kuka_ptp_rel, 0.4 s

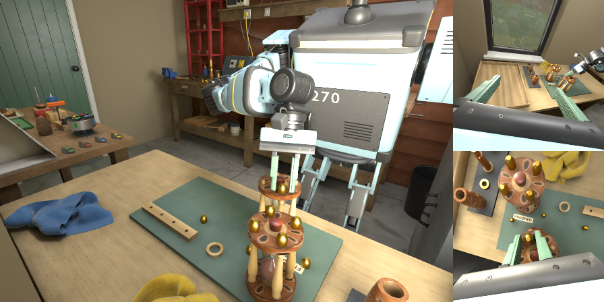R joints 95 13 -72 94 -123 92 48, 537 10 950, 31 14 -94, 42 -91 1, 27. L joints -31 42 89 132 -62 62 -26, 297 481 1145, 87 -37 -32, -38 -92 3, 110. Torso joints 438. Base. Camera 962 191 1230, -72 -57 -40, -62 79 -1

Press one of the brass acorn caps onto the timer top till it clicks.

R: PTP_REL {A1 0.58, A2 -0.20, A3 0.38, A4 -0.18, A5 0.51, A6 0.51, A7 -0.10}
R: GRIP(25.4)
